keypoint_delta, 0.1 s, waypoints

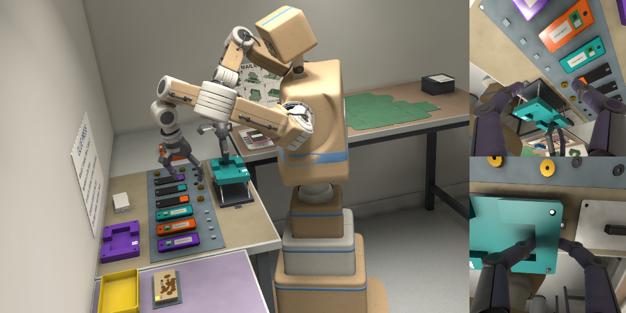R -124 713 1675, 0 100 -5, -18 5 98, 25, tips 0 -21 145, 0 20 146. L -229 637 1396, 10 97 22, -91 0 41, 69, tips 0 43 146, 0 -42 147. Base. Camera 810, -5 39 92, 99 12 0

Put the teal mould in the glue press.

R501547501497500512502499483t500527487i500462480 L500500500496498503504499499t500500500i500500500 B500500500
